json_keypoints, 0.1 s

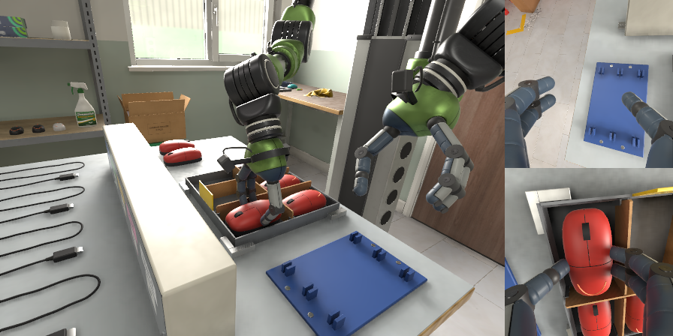R 543 216 45, 0 -14 -99, 0 -99 14, 44, tips 0 -30 144, 12 30 146, -12 32 146. L 470 425 173, 58 30 -76, 10 -95 -30, 79, tips 0 49 146, 12 -48 146, -12 -48 147. Camera 791 585 333, -49 -77 -41, -85 52 4
{"right": {"points": [542.6, 233.5, 163.4, 543.0, 248.0, 40.1, 542.8, 184.8, 49.2], "thumb": [0.0, -30.0, 144.2], "index": [11.5, 30.4, 146.3], "middle": [-11.5, 31.5, 146.1]}, "left": {"points": [400.8, 389.5, 263.7, 475.0, 378.1, 157.7, 465.5, 472.5, 187.6], "thumb": [0.0, 48.8, 145.5], "index": [11.5, -47.8, 146.5], "middle": [-11.5, -47.6, 146.5]}}

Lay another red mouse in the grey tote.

{"right": {"points": [542.6, 234.1, 159.4, 543.1, 241.5, 37.1, 542.9, 192.9, 44.0], "thumb": [0.0, -1.4, 133.3], "index": [11.5, 6.2, 138.9], "middle": [-11.5, 7.3, 139.5]}, "left": {"points": [400.8, 389.7, 263.5, 475.1, 378.1, 157.5, 465.4, 472.9, 187.5], "thumb": [0.0, 49.1, 145.5], "index": [11.5, -48.4, 146.5], "middle": [-11.5, -48.0, 146.5]}}
